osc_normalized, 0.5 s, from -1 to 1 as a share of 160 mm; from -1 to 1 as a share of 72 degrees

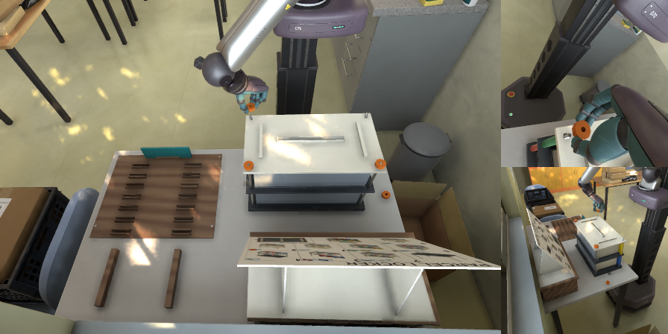R 335 -179 293, 0 0 -100, -79 61 0, 20, tips 15 28 124, 24 64 125, 6 64 125, -10 43 56, -22 41 51. Base. Camera 999 -124 917, -57 -6 -82, -3 100 -6

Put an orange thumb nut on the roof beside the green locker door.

[0.026, -0.004, -0.009, 0.000, 0.003, 0.000, 0.90, 0.000, 0.000, 0.000, 0.000, 0.000, 0.000, 0.000, 0.000, 0.000, 0.000, 0.000, 0.000, 0.000, 0.000, 0.000, 0.004, -0.003, 0.000]
